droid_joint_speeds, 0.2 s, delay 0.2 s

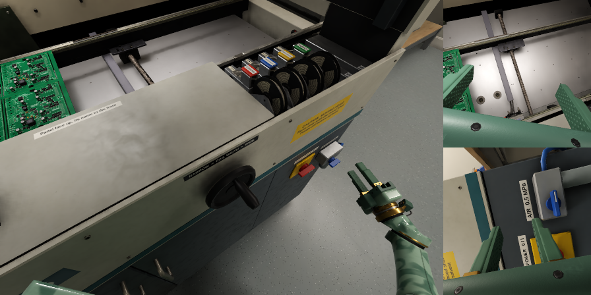R joints 25 12 20 52 -81 65 -47, 602 -337 651, 89 45 0, 0 0 -100, 40. L joints -19 131 60 93 -115 100 23, 588 341 1185, 57 17 -81, 29 -96 0, 110. Torso joints 209. Camera 197 14 1232, 58 11 -81, 19 -98 0

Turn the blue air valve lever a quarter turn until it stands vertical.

[-0.05, 0.11, -0.20, 0.09, 0.31, -0.13, -0.02, 0.64, 0.14, 0.04, 0.03, -0.09, 0.00, 0.14, -0.13, 0.00, -0.049]
